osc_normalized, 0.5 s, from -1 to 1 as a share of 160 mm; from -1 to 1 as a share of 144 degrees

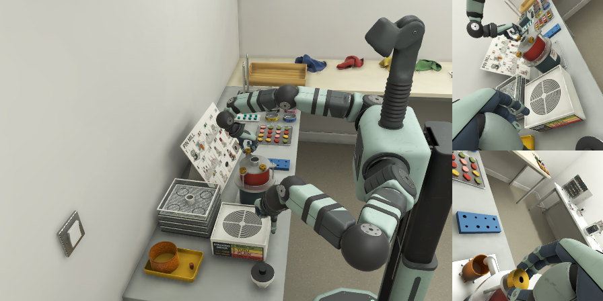R 527 -295 219, 0 -1 -100, -86 -50 1, 19, tips 13 24 104, 20 56 105, 6 54 105, -9 36 47. L 389 198 294, 0 0 -100, -49 87 0, 41, tips 13 -2 104, 12 -76 106, 5 -37 63, -8 -34 56. Base. Camera 303 1048 1118, 19 -81 -55, -98 -20 -5

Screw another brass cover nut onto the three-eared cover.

[-0.002, -0.004, -0.031, 0.000, 0.000, 0.000, 0.91, 0.000, 0.000, 0.000, 0.000, 0.000, 0.000, 0.000, 0.000, 0.000, 0.000, 0.000, 0.000, 0.000, 0.000, 0.000, 0.000, 0.000, 0.000, -0.02, 0.000, 0.000, 0.000, 0.000, 0.000, 0.000, 0.000, 0.000, 0.000, 0.000, 0.000, 0.000, 0.000, 0.000, 0.000]
